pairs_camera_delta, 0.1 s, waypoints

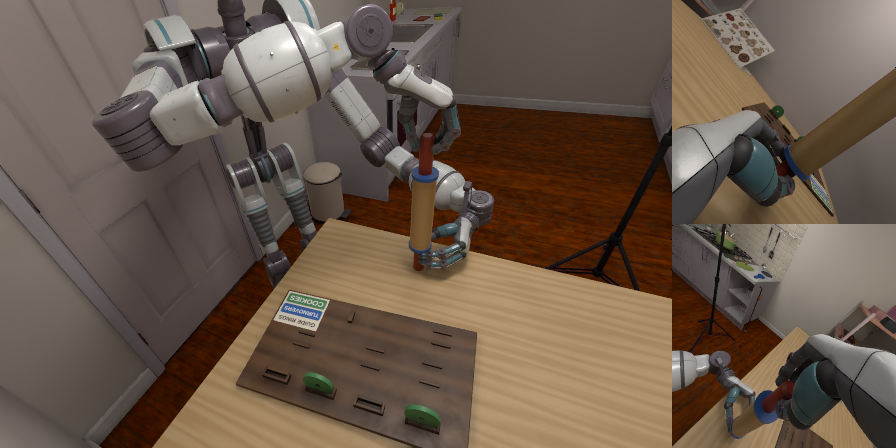R 192 -174 760, 11 75 66, 96 8 -26, 20, tips 17 39 152, 34 78 154, 9 80 154. L 237 73 974, -96 29 -1, -19 -62 76, 23, tips 21 -37 153, 30 -80 155, 6 -81 155. Base. Camera 773, -11 -76 -64

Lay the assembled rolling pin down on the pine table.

R: position x=+0 y=+0 z=+0 rotation rx=+0.9 ry=+9.0 rz=+7.8 grip=-14 thumb thumb_x=+14 thumb_y=+28 thumb_z=-10 index index_x=-3 index_y=-13 index_z=-5 middle middle_x=-1 middle_y=-13 middle_z=-5 | L: position x=+0 y=+1 z=+0 rotation rx=+0.3 ry=+0.1 rz=-0.9 grip=-16 thumb thumb_x=+2 thumb_y=-35 thumb_z=-14 index index_x=-1 index_y=+24 index_z=-9 middle middle_x=+0 middle_y=+15 middle_z=-6 | base forward=+0 left=+0 turn_left=+0.1
